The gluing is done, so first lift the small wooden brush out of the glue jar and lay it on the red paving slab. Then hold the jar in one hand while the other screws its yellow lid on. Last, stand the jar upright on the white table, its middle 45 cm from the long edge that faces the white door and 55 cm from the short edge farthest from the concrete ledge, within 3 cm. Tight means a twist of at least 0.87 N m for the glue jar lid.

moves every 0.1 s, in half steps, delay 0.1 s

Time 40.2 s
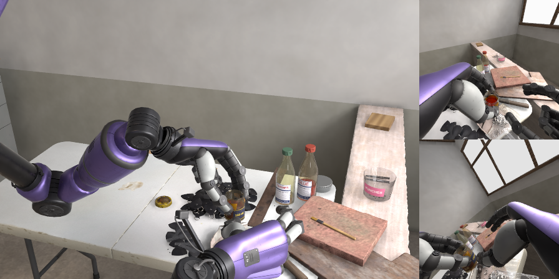C526 R528687501509529595599485495095t526521718i542643720m511643719r482570616l463568604e495685315 L514687526545585473449500414045t526457718i541386719m510385719r482424598l461427589e372698555

R442506467538512514500e399576489
R439516491537510512500e395576516
R443530520531508510500e393576544
R458534544520506506500e385574566
R474532551511504502500e395562572
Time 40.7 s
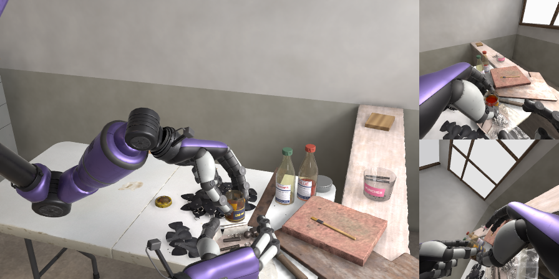C526 R514689499515503599599499485095t526521718i542643720m511643719r482570616l463568604e469705313 L514687526545585473449500414045t526457718i541386719m510385719r482424598l461427589e372698555

R483528543e415544563
R489520525e445526547
R494508510
R498502498498502502500
hold
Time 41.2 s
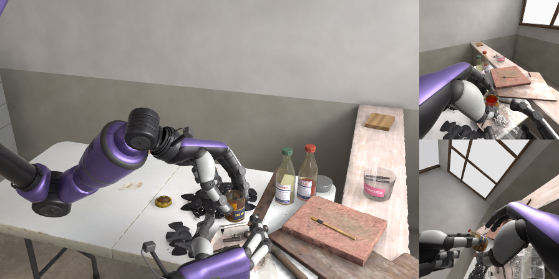C526 R512694507516500599599500484095t526521718i542643720m511643719r482570616l463568604e449715324 L514686526545585473449500414045t526457718i541386719m510385719r482424598l461427589e372698554

R498498498
R499496513e497502525
R503496532e480508549 Lt505469492
R504496548498500498500e479508566
R505496554e494504569
